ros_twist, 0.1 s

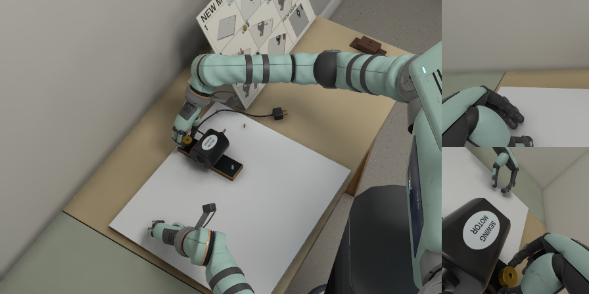R 573 -305 48, 0 0 -100, 64 77 0, 16, tips 10 19 105, 16 58 106, 5 37 64. L 586 -68 33, 6 -62 -78, -100 -8 -2, 20, tips 12 -23 104, 17 -55 105, 3 -56 105. Base. Camera 393 618 1336, 6 -58 -82, -99 -10 0

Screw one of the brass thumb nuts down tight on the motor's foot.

right_twist: {linear: {x: 0.000, y: 0.000, z: 0.000}, angular: {x: 0.00, y: 0.00, z: 0.00}}
right_gripper: {position: 0.008}
right_thumb: {thumb_x: -0.025, thumb_y: 0.025, thumb_z: 0.000}
right_index: {index_x: 0.028, index_y: -0.028, index_z: 0.001}
right_middle: {middle_x: 0.000, middle_y: 0.000, middle_z: 0.000}
left_twist: {linear: {x: 0.000, y: 0.000, z: 0.000}, angular: {x: 0.00, y: 0.00, z: 0.00}}
left_gripper: {position: 0.030}
left_thumb: {thumb_x: 0.000, thumb_y: 0.000, thumb_z: 0.000}
left_index: {index_x: 0.000, index_y: 0.000, index_z: 0.000}
left_middle: {middle_x: 0.000, middle_y: 0.000, middle_z: 0.000}
cmd_vel: {linear: {x: 0.000, y: 0.000}, angular: {z: 0.00}}
